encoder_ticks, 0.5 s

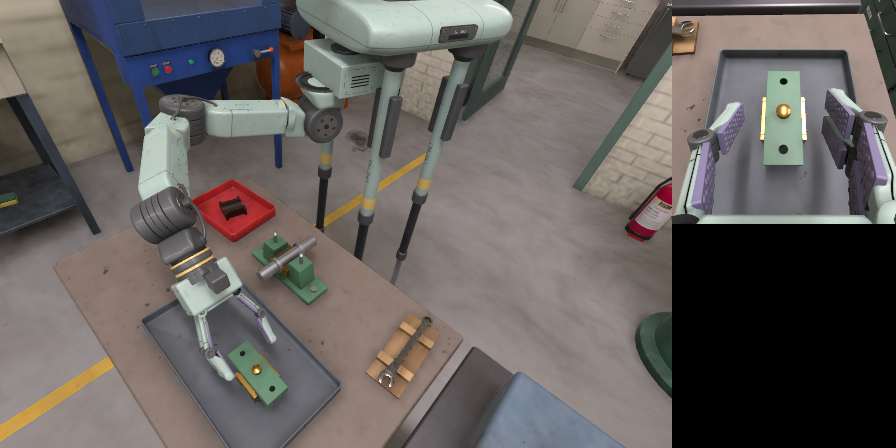R joints 5 100 -87 83 -56 52 -34, 637 528 80, -20 72 -67, 97 26 0, 72. Torso joints 613. Base. Camera 688 808 620, -42 -60 -69, -86 50 8
2100,3182,1057,2992,1413,2639,1661,72,613,0,0,2048

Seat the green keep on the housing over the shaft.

2106,3151,1026,3014,1385,2599,1660,72,613,0,0,2048
